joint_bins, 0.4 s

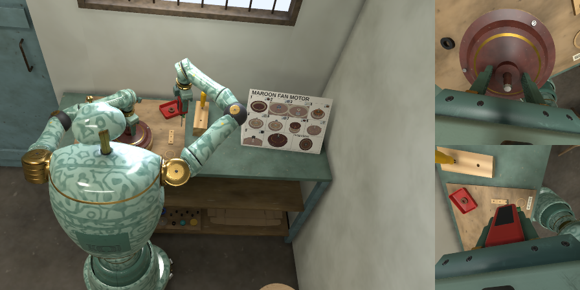R joints 130 48 -107 100 -107 113 -96, 489 -257 299, 0 0 -100, -96 -30 0, 42. L joints 79 8 -72 88 116 -131 76, 476 -6 122, 0 0 -100, -72 -70 0, 57. Torso joints 295. Base. Camera -699 -245 1547, 61 -10 -79, -2 -99 11

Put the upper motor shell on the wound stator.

114 74 143 98 135 122 153 74 118 145 161 169 108 143 106 198 129 128 128 128
